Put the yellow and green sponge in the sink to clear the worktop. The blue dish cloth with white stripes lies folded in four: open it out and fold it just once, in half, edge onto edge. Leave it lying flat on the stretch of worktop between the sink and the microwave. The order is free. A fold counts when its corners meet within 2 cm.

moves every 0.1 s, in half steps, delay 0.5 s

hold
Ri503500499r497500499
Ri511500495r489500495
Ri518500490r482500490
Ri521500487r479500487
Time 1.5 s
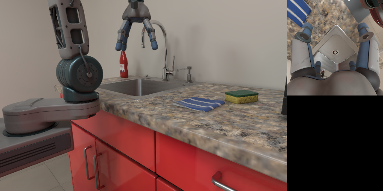C512 R496490441500600500432500574160t500407658i593500658m500593658r407500658e446445394

hold
Ri512500491r488500491
Ri509500493r491500493
Ri507500494r493500494
Ri502500498r498500498
Ri487500510r513500510
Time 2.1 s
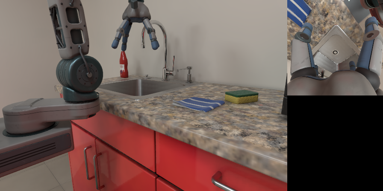C512 R496490441500600500432500574160t500407658i612500647m500593658r388500647e446445394

Ri484500512r516500512
Ri483500512r517500512
Ri482500510r512500507
Ri482500509r509500505
Ri481500508r507500503
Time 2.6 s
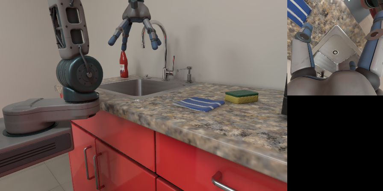C512 R496490441500600500432500574160t500407658i622500639m500593658r378500639e446445394

Ri481500507r507500503
Ri481500506r506500502
Ri480500505r506500502
Ri480500503r506500501
Ri480500502r506500501
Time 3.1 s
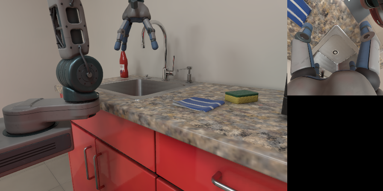C512 R496490441500600500432500574160t500407658i595500657m500593658r398500654e446445394

Ri480500501r506500501
Ri480500500r507500501
R504500501i480500499r507500501
R519502503502502498500i480500498r507500501
R544506507503506495500i481500496r507500501
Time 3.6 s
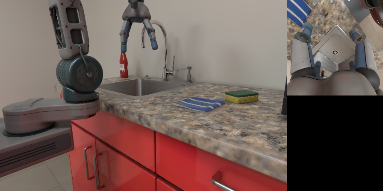C512 R496490441500600500432500574160t500407658i566500665m500593658r408500657e446445394

R574510509503512495500i481500495r507500500
R604516508505516493500i481500494r506500500
R630524502506518489500i482500493r506500500
R650532487508522487500i483500492r506500499
R665542470510524484500i483500491r506500499
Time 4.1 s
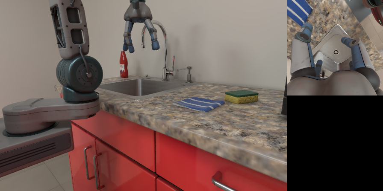C512 R499490442501600501433500574160t500407658i536500664m500593658r418500658e446445394

R674550451510524484500i484500490r505500499
R671554431507524483500i485500489
R659558418507524483500i485500488e584538495
R638558412508522485500i486500488e574538484
R614556413506518485500i487500487e563536474
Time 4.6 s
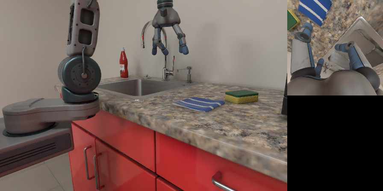C512 R531497442509599505446500584160t500407658i509500655m500593658r428500658e462446403

R587546424504516487500i491500489e546532473
R559532440502512490500i494500491
R535518466i497500493
R514508486i498500494
R504502497500502498500i498500494
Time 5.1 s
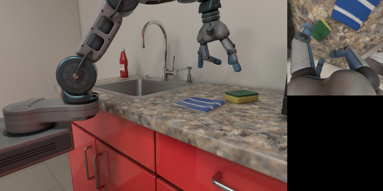C512 R572512424522597509464500593160t500407658i486500638m500593658r432500657e487456402

Ri498500494
Ri499500494
Rt500505499i499500494m500502498
Rt500515503i499500494m500491502
Rt500518503i499500494m500490503
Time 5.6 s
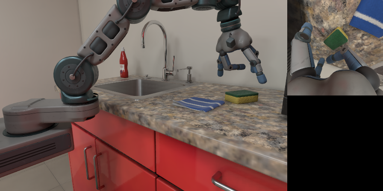C512 R584518413527596509471500596160t500407658i478500625m500593658r432500657e495462397

Rt500520502i500500494m500488503
Rt500516500i500500494m500490502
Rt500514498i500500494m500492501
Rt500512497i500500494m500493500
Ri500500494m500493500
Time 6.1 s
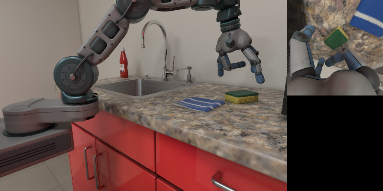C512 R584518413528596508471500596154t500417659i476500616m500590658r432500657e495461398

Ri500500494m500493500
Ri501500494m500493500
Ri501500494m500493499
Rm500493499
Rm500494499
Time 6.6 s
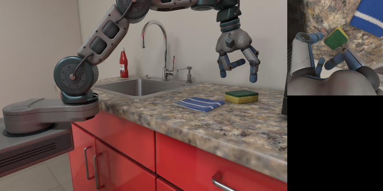C512 R584518413528596508471500596114t500442658i476500607m500576661r432500657e495461398

Rm500493499
R502508500m500493498
R506518501m500494498
R510534500m500496499
R514548502
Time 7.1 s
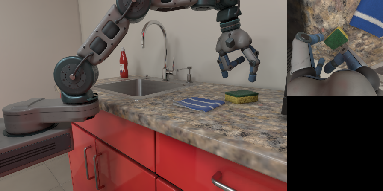C512 R584518413528596508471500596102t500444657i476500599m500565660r432500657e495461398

R514554502500498500500
R515552504
R510542502
R509534503
R505522503
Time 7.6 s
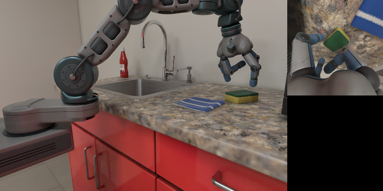C512 R585523413528596508471500596093t500444657i477500598m500557658r432500657e496462398

R504514501
hold
R500502500
hold
hold
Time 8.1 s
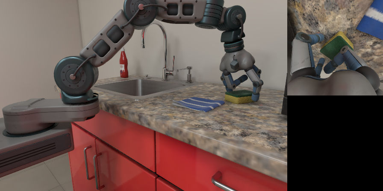C512 R589535414528596509470500596093t500444657i477500598m500556658r432500657e499466399

Rt500512500m500489500
Rt500519501m500489501
Rt500518501m500489501
Rt500517500m500489501
Rm500488500
Rm500487499
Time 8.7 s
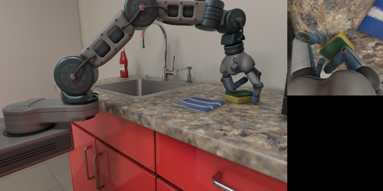C512 R589537414528596509470500596092t500445657i477500598m500556658r432500657e500467399

Rm500486498
hold
hold
hold
R498484500
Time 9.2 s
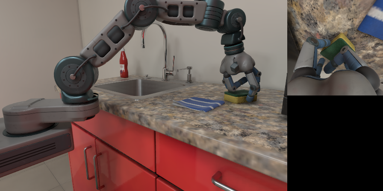C512 R589536414528596509470500596054t500468658i477500598m500541659r432500657e500467399

R494464499
R481440505
R468426513
R449432534
R435450553
R426472568
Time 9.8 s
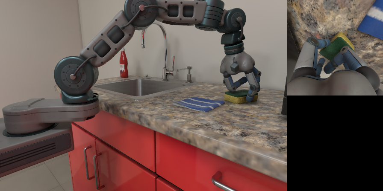C512 R589535414528596509470500596047t500469659i477500598m500535659r432500657e499466399

R422488573
R423498575
R423500575
R423500575
R423498575
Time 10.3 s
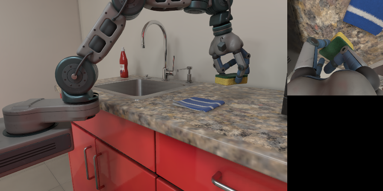C512 R578520421528596509470500595047t500469659i477500598m500534659r432500657e489457402

R425498575
R423498575
R423498575
R423498575
R425500575
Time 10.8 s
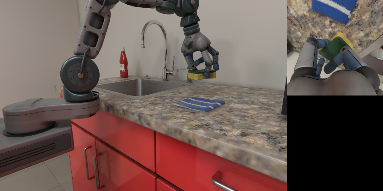C512 R557518440528596509470500596047t500469659i477500598m500534659r432500657e471449409

R423500575
R423498575
R423498575
R425506575
R426514572
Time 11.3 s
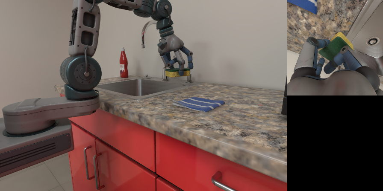C512 R536518460528596509471500596047t500469659i477500598m500534659r432500657e458446415

R434536567500498500500
R446562555
R465584538
R483598521
R495604507
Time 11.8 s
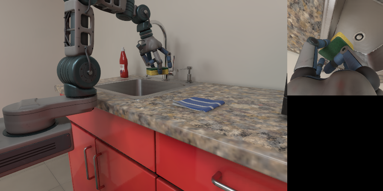C512 R515518479528596509470500596047t500469659i477500598m500534659r432500657e449445422

R500606502
R504608499
R504606499
R504600499
R504592499
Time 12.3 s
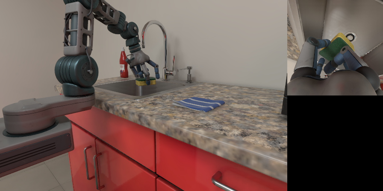C512 R503535492528596508470501595047t500469659i477500598m500534659r432500657e448446431

R504576499
R502560500
R500540500
R500526500
R502512500
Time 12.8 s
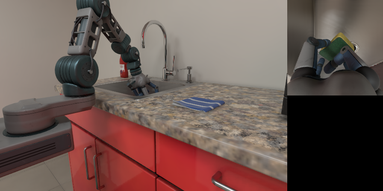C512 R503564493528596508470501595047t500469659i477500598m500534659r432500657e456452444

hold
R500500500
hold
Rt500489499m500509499
Rt500481500m500511500
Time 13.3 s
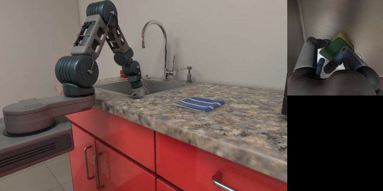C512 R503578493528596509470500595047t500469659i477500598m500534659r432500657e461458452

Rt500480500m500511500
Rt500482499m500512499
Rm500512499
Rm500512499
Rm500509499
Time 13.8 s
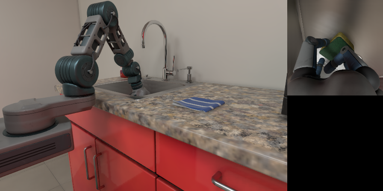C512 R503579493528596509470500595058t500462658i477500598m500539659r432500657e461458453

hold
hold
hold
hold
R500482500
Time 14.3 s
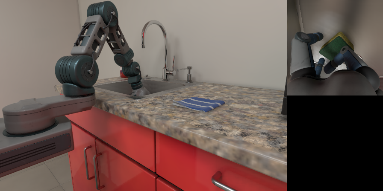C512 R503579493528596509470500595097t500440657i477500598m500556658r432500657e461458453

R500460500
R498432498
R497410496
R497394494
R499390492
R498392490
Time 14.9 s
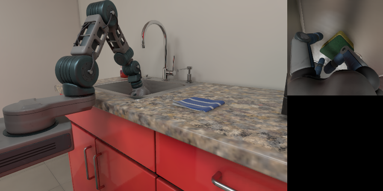C512 R503576493528596509470500595101t500440657i477500598m500560657r432500657e461457452

R498392488
R498392484
R499394482
R500412484
R500436486
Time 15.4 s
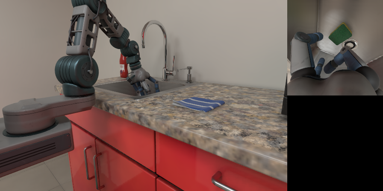C512 R503551491528595509469500595101t500440657i477500598m500560657r432500657e453448438

R501466494
hold
R500500500
hold
Rt500494500i514500532m500506500r475500498
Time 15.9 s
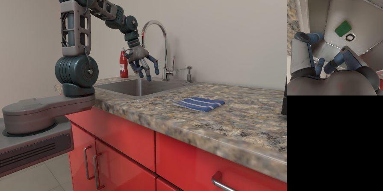C512 R502525487528596509469500595101t500440657i477500598m500560657r432500657e445445425

Rt500483500i581500566m500518500r450500486
Rt500472500i643500536m500527500r453500483
Rt500474500i622500512m500522501r472500485
Ri579500477r486500489
Ri529500482m500508500
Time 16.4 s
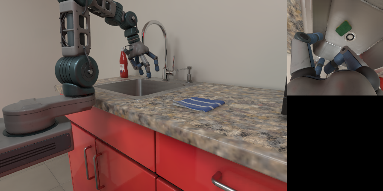C512 R502522487528596509470500595101t500440657i477500599m500560657r431500657e444445423

Ri515500489m500506499
hold
hold
R507500481500508502500t500506500m500494500
R514500459501516504500t500512500m500488500
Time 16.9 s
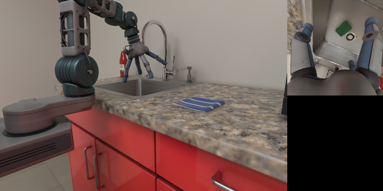C512 R502522487528596509470500595160t500407658i614500646m500588658r379500640e444445424

R522498436503526508500t500511500m500488500
R526496423504532510500t500511499m500489499
R529498414502534510500t500511500m500489500
R529498414502534510500t500511500m500489500
R529498413502536510500t500512500m500488500
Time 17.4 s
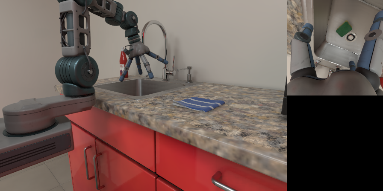C512 R503522484527596508473500596159t500411658i624500638m500589658r376500638e444445423

R527498413502536510500t500511500m500489500e509500464
R529498414504534510500t500511500m500489500e509500468
R529500414504534510500t500512500m500489500e510500474
R529502414502534510500t500512500m500488500
R529504414502534510500t500512500m500488500
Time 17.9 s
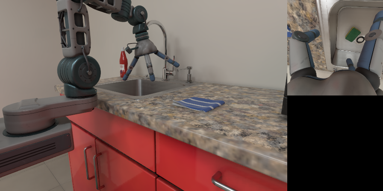C512 R511522463521598503503496600122t500430658i624500638m500571658r376500638e445444414

R529508414502534510500t500512500m500488500
R527512415501536508500t500513500m500488500
R528514417501536508500t500513500m500487500
R528516417504534510500t500513500m500487500
R526516421503532508500t500513500m500487500
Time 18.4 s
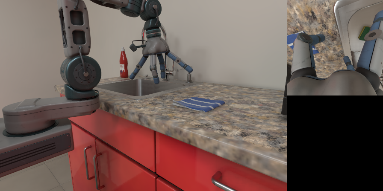C512 R518522440513599500535496594086t500449658i624500638m500554658r376500638e447444406

R523516430501528508500t500508500m500487500
R517512451501520506500t500506500m500488500
R511510470500514502500m500494499
R506504485t500503499m500497499
R501500496500502500500m500498500
